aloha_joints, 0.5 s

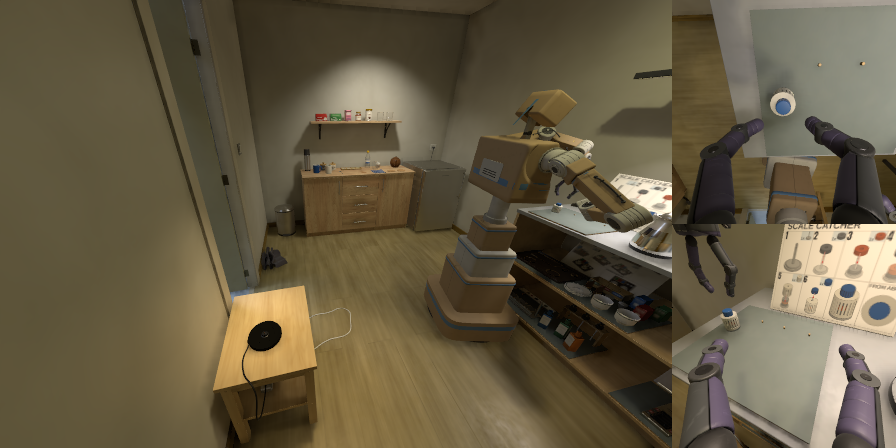R joints 33 54 -79 129 21 -33 136, 415 -127 130, 76 56 -32, 59 -81 -3, 126, tips 0 -75 146, 0 74 146. L joints 109 -3 -127 61 -63 34 -100, 480 120 130, -1 0 -100, 23 -97 0, 48, tips 0 33 146, 0 -32 147. Torso joints 537. Base. Camera -973 -1319 615, -2 90 -44, 100 3 0
[1.898, -0.061, -2.224, 1.064, -1.108, 0.595, -1.747, 0.38, 0.000, 0.033, 0.146, 0.000, -0.032, 0.147, 0.572, 0.947, -1.385, 2.251, 0.371, -0.581, 2.366, 1.00, 0.000, -0.075, 0.146, 0.000, 0.074, 0.146, 0.537, 0.000, 0.000, 0.000]

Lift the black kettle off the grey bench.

[1.897, -0.060, -2.224, 1.064, -1.107, 0.594, -1.748, 0.38, 0.000, 0.034, 0.145, 0.000, -0.032, 0.147, 0.541, 1.255, -1.308, 2.295, 0.373, -0.572, 2.572, 1.00, 0.000, -0.075, 0.146, 0.000, 0.073, 0.147, 0.537, 0.000, 0.000, 0.000]
